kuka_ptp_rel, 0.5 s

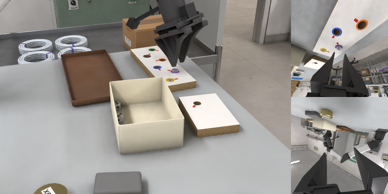R joints 64 -70 166 9 93 -22, 193 -91 125, 48 84 -26, -85 37 -37, 75. L joints -7 47 55 62 71 -60, 571 338 48, 30 -30 -91, 82 57 8, 26. Camera 387 -382 363, 13 86 -49, 99 -16 -1

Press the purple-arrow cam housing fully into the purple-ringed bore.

L: PTP_REL {A1 -0.25, A2 -0.16, A3 0.01, A4 -0.34, A5 -0.19, A6 -0.09}
L: GRIP(0.0)
